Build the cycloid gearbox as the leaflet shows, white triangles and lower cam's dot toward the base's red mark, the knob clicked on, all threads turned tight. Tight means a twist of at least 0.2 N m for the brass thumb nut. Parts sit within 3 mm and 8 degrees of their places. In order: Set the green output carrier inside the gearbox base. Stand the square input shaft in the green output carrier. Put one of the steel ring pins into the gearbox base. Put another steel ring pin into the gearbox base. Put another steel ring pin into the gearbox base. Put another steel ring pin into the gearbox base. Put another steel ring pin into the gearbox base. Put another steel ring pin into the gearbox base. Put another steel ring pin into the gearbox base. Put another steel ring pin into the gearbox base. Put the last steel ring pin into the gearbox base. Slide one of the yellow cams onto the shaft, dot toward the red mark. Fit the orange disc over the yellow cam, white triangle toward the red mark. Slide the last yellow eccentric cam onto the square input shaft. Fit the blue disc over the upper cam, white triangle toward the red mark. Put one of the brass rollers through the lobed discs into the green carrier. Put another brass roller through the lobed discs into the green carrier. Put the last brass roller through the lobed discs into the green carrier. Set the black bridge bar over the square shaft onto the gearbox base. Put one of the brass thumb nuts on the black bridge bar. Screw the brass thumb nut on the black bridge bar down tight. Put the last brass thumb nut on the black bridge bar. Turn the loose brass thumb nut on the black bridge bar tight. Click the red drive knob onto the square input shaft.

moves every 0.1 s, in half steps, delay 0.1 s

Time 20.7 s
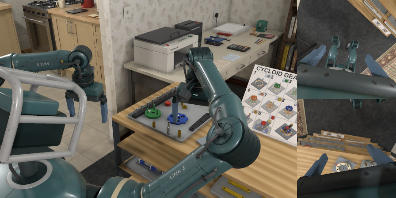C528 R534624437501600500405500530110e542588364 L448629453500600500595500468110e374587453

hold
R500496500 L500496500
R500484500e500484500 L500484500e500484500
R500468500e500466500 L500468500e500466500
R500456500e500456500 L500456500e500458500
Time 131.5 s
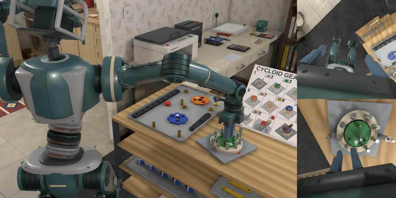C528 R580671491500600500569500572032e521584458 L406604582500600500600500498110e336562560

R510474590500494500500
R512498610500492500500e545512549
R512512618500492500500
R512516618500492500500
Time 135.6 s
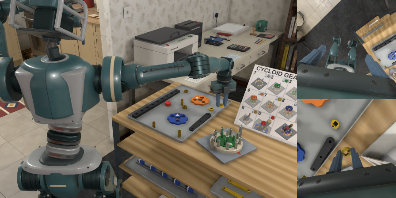C528 R587675551501600500600499497024e542593492 L406604582500600500600500498110e336562560

R490474372500612500500e453424435
R490474372500610500500e451434443
R490474374500608500500e451442451
R490474380498606500500e451448459
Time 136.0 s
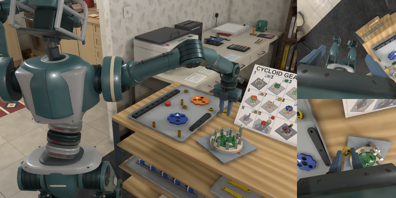C528 R584669523500600501563500422024e531578479 L406604582500600500600500498110e336562560

R492476396498590500500
R493484418500570500500
R497500450500544500500
R498516478498520500500
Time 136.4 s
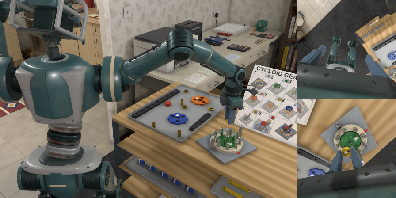C528 R582665502501600501505501400024e524572474 L406604582500600500600500498110e336562560

R498522492498508502500
R500520498
R502510500
R500504500
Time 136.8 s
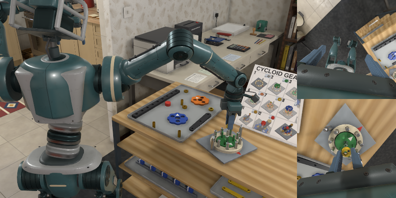C528 R582669500500600500499500400024e526573474 L406604582500600500600500498110e335562560

hold
hold
R498510502500498500500
R496520502
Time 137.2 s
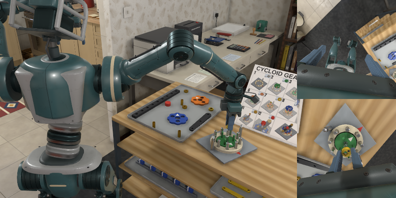C528 R582670500500600500500500400024e526573475 L406604582500600500600500498110e335562560

R498526502
R500526500
R500528500
R500532500
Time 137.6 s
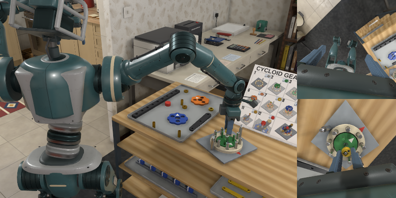C528 R582676500500600500500500400024e528576475 L406604582500600500600500498110e335562560

R500528500500498498500
R500520500
R500510500500500500500
hold
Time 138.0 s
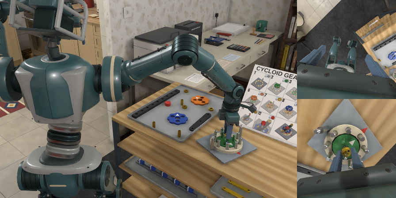C528 R582681500500600500501500400024e530578476 L406604582500600500600500498110e335562560

hold
hold
R500512500
R500524500
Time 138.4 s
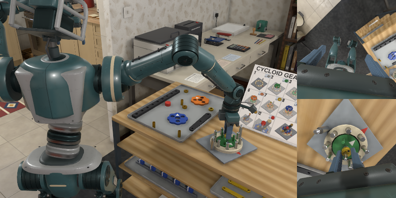C528 R582681500500600500501500400024e530578476 L406604582500600500600500498110e335562560

R500528500
R500522500
R500512500
hold
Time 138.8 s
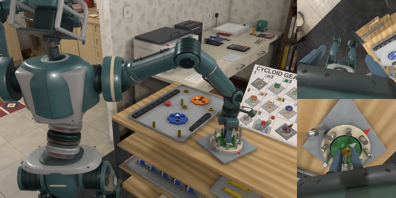C528 R582687500500600500500500400024e532581477 L406604582500600500600500498110e335562560

hold
R500502500500500500510
R500502500500500500505
hold
hold
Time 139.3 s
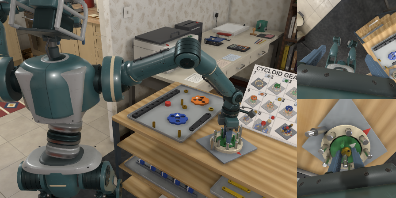C528 R582687500500600500501500400029e532581477 L406604582500600500600500498110e335562560

R500496500
R500478500
R500458500
R500440500
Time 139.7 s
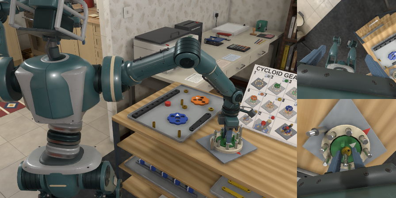C528 R582684500500600500501500400029e530578477 L406604582499600500600501498110e336562560

R500434502e474474486
R498442512500502500500
R495456530500506500540
R493476564500514500540
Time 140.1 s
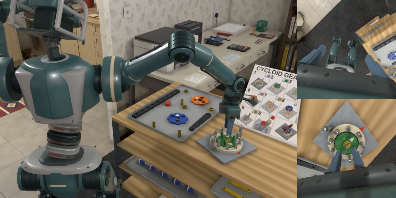C528 R581670502501600500499500400029e526572476 L406604582500600500600500498110e336562560

R488494596500520502540
R484506614500524502540
R482512624502526500540
R482516626502526498540
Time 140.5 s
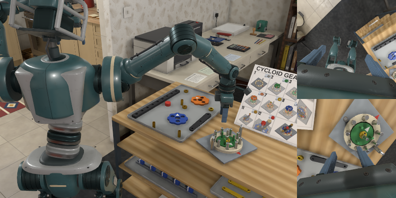C528 R579669524500600500483500401065e530571490 L406604582499600500600501498110e336562560

R484516626500526500540
R484516626500526500532e527528570
R484514626502528500500e523532568
R484514626502528498500
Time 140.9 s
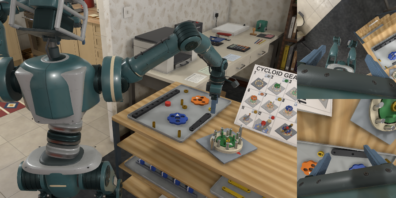C528 R575673552500600499464499407101e536576507 L406604582499600500600501498110e336562560

R484514626502526498500
R486514622502524500500
R488512616502524500500
R488516608502524498500
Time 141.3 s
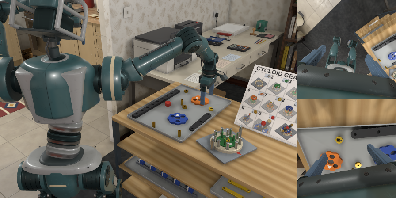C528 R571676580500600500446499416110e538586526 L406604582499600500600501498110e336562560

R488522602502522498500
R491528576502514500500
R493530546502508500500
R498518522
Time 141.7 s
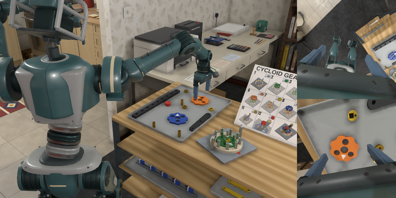C528 R568681597500600499435499424110e535592539 L406604582500600500600500498110e336562560

hold
R502500502
hold
hold
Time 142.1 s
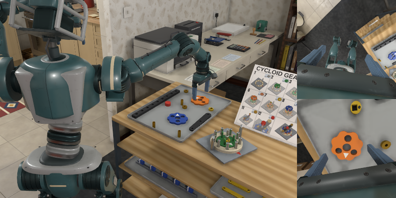C528 R568683600500600500434500425110e534594542 L406604582500600500600500498110e336562560

R496512502
R494526502
R494532502
R496530502
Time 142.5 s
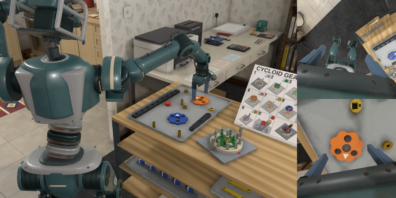C528 R567687600500600500434500425110e534596544 L406604582500600500600500498110e336562560

R498522502
R500514502500498498460
R500508500500498498460
R500504500500500500460
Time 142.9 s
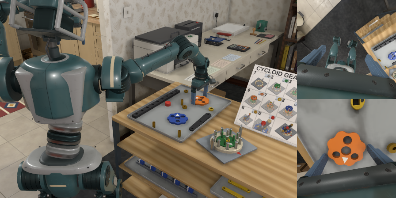C528 R567691601501600500435501424102e534598545 L406604582500600500600500498110e336562560

R500502498500500500490
R500502498500500500490
R500486498500500500490
R502468496500498500500
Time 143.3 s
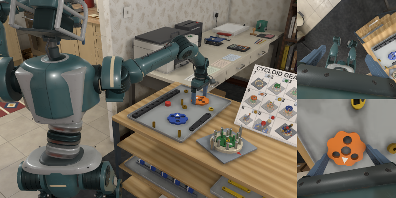C528 R567691601500600500435500424101e534597545 L406604582500600500600500498110e336562560

R504456476500478502500
R509454446500452502500
R511462416498426500500e517452424
R514472396498406500500e501438432
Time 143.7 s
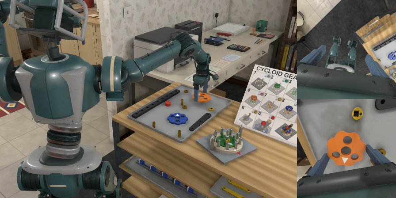C528 R568682592500600501457501410101e537589532 L406604582500600500600500498110e336562560

R518476386498398500500e495440428
R520476384498396500500e502460414
R520478382498394502500e502472402
R520478378498392502500
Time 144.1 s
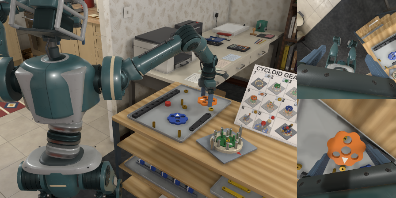C528 R572677571501600501523501403101e537580518 L406604582500600500600500498110e336562560

R520476374498388500500
R520476374498388500500
R522476374498388500500
R522476376498392500500
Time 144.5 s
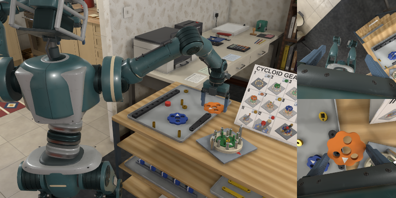C528 R576672543500600501589500454101e535576496 L406604582500600500600500498110e336562560

R522476378498392500500
R520476380498394500500
R520478388500400500500
R518482404500414502500
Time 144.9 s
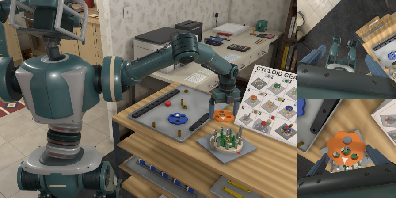C528 R581667513501600501590499543101e527578471 L406604582500600500600500498110e336562560

R513490426498434500500
R507506458498462500500
R504516482498484500500
R502520496500494500500
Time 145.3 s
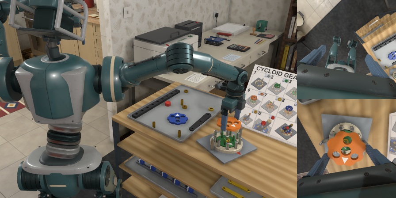C528 R583667500500600500565500576101e525581465 L406604582500600500600500498110e335562560

R500516500
R500508500
hold
hold
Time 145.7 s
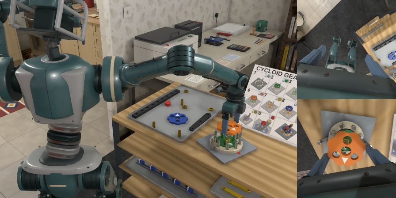C528 R584670499500600500564500577101e525582465 L406604582500600500600500498110e336562560

R498518500
R498538500
R500544500
R500540498
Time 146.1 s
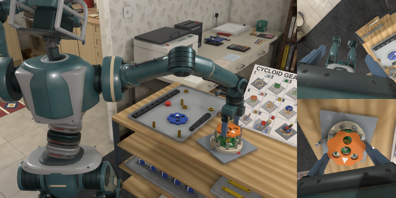C528 R583675499500600501564500577101e527585465 L406604582500600500600500498110e336562560

R500540500
R500538500
R500532500
R500526500
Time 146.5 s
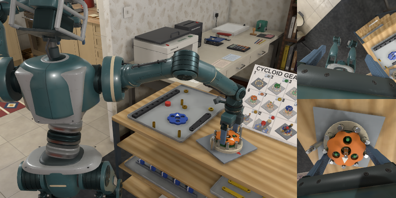C528 R583683499500600501564500577101e530587467 L406604582500600500600500498110e336562560

R500514500
hold
hold
R500502500498500500510
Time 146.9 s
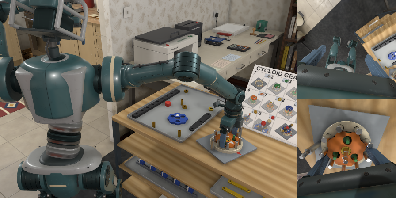C528 R583686499500600501564500577101e531589467 L406604582500600500600500498110e335562560

R500502500498500500506
hold
hold
R500496498
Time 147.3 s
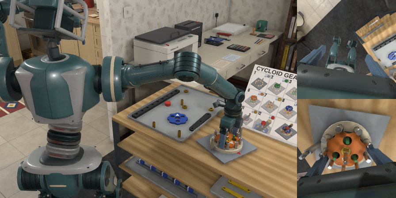C528 R583687499500600500564500577107e531589468 L406604582500600500600500498110e336562560

R500480498
R500460500
R500446502
R500440502
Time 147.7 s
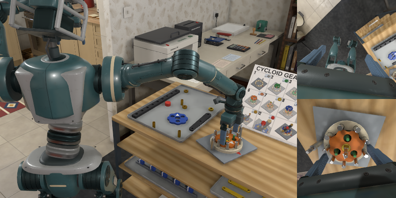C528 R583680499500600500564500577107e529586467 L406604582500600500600500498110e336562560

R500444508502498500500
R498454520502494500460
R497472548500486500460e506498510
R497488578498480500460
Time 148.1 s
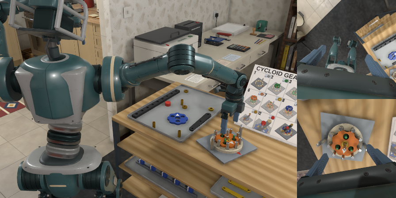C528 R583669502500600500562499579101e526582466 L406604582500600500600500498110e336562560

R494504602500474500460
R492514614500470500460
R492518618500468500460
R492520618500470500464
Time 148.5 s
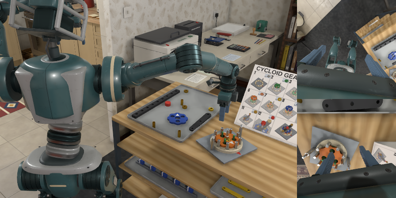C528 R581670529500600500541500591061e535586478 L406604582500600500600500498110e336562560

R492520618500470500500
R494520618502468500500
R494520618502468500500
R492520616500470500500
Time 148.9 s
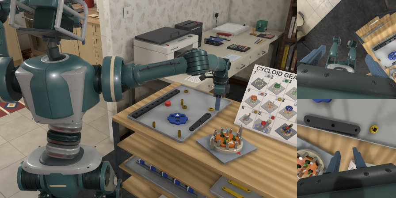C528 R580674552500600500521500598034e542594490 L406604582500600500600500498110e336562560

R492526604500474500500
R494532586500478500500
R497532558502484500500
R497530532502492498500
